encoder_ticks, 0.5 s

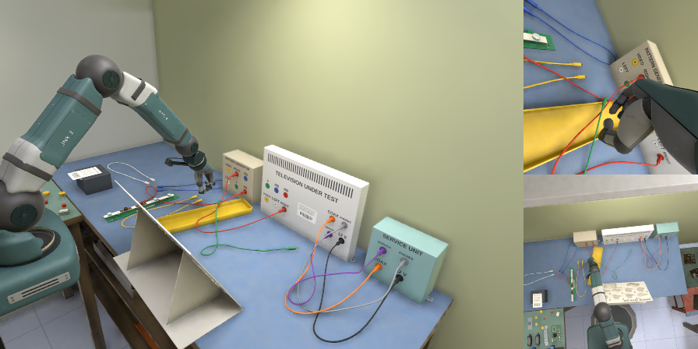R joints -12 38 101 10 -19, 636 125 108, -3 -21 -98, 88 46 -12, 4, tips 17 33 106, 18 61 108, 7 43 74. Torso joints 623. Base. Camera 13 -795 720, 63 64 -43, 73 -68 5
1912,2480,3196,2159,1829,4,17,33,106,18,61,108,7,43,74,623,0,0,2048

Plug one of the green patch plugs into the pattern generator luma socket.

1951,2455,3256,2114,2032,4,17,33,106,18,61,107,7,43,73,623,0,0,2048
